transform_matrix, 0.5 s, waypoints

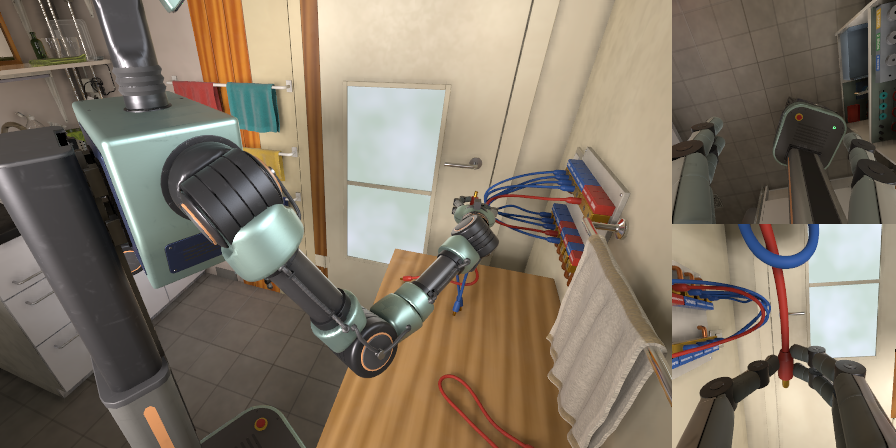R 717 -227 1105, 86 49 -16, -50 87 0, 10, tips 0 -12 144, 12 14 146, -12 15 146. L 273 255 800, 0 0 -100, 25 -97 0, 126, tips 0 75 145, 12 -74 147, -12 -74 147. Base. Camera -68 -616 1523, 54 67 -51, 77 -63 -2
right matrix: -0.141 -0.497 0.856 0.717 -0.077 0.868 0.491 -0.227 -0.987 0.003 -0.161 1.105; gripper: 0.010; thumb: 0.000 -0.012 0.144; index: 0.012 0.014 0.146; middle: -0.012 0.015 0.146
left matrix: 0.969 0.249 0.002 0.273 0.249 -0.969 0.001 0.255 0.002 -0.001 -1.000 0.800; gripper: 0.126; thumb: 0.000 0.075 0.145; index: 0.012 -0.074 0.147; middle: -0.012 -0.074 0.147
base: 0.000 0.000 0.000

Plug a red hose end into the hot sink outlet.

right matrix: -0.185 -0.497 0.848 0.707 -0.107 0.868 0.486 -0.231 -0.977 -0.001 -0.214 1.178; gripper: 0.000; thumb: 0.000 0.018 0.124; index: 0.012 -0.012 0.133; middle: -0.012 -0.013 0.132
left matrix: 0.966 0.258 0.004 0.272 0.258 -0.966 0.003 0.255 0.004 -0.001 -1.000 0.801
base: 0.001 0.000 0.000
